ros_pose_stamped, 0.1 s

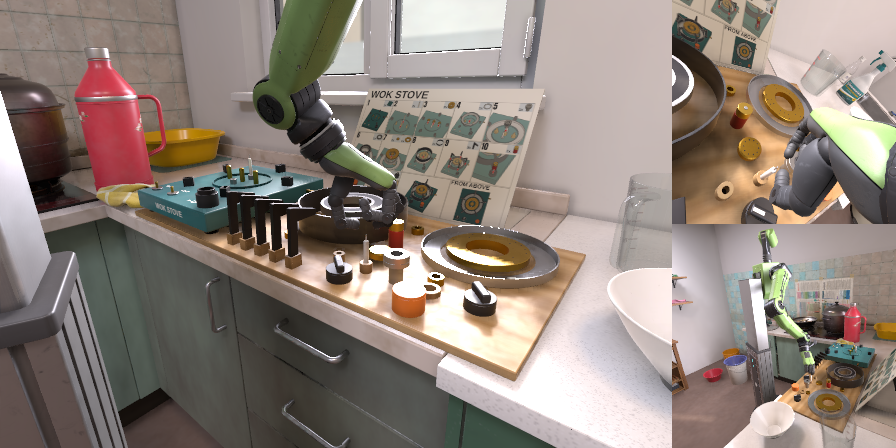R 34 -474 880, -2 2 -100, -36 -93 -1, 8, tips 18 30 106, 18 64 108, 6 43 74, -10 40 66. Base. Camera -436 -203 1097, 85 -40 -35, -44 -90 -2
pose: {position: {x: 0.0338, y: -0.4741, z: 0.8796}, orientation: {x: -0.983, y: 0.184, z: 0.012, w: 0.006}}
gripper: {position: 0.0082}
thumb: {thumb_x: 0.0179, thumb_y: 0.0304, thumb_z: 0.1060}
index: {index_x: 0.0179, index_y: 0.0639, index_z: 0.1077}
middle: {middle_x: 0.0065, middle_y: 0.0432, middle_z: 0.0740}
ring: {ring_x: -0.0100, ring_y: 0.0401, ring_z: 0.0656}
base: {forward: 0.0000, left: 0.0000, turn_left: 0.000}

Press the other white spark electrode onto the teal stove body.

pose: {position: {x: 0.0341, y: -0.4755, z: 0.8749}, orientation: {x: -0.980, y: 0.199, z: 0.015, w: 0.000}}
gripper: {position: 0.0086}
thumb: {thumb_x: 0.0180, thumb_y: 0.0308, thumb_z: 0.1061}
index: {index_x: 0.0180, index_y: 0.0637, index_z: 0.1076}
middle: {middle_x: 0.0064, middle_y: 0.0432, middle_z: 0.0742}
ring: {ring_x: -0.0100, ring_y: 0.0401, ring_z: 0.0652}
base: {forward: 0.0002, left: 0.0000, turn_left: 0.000}
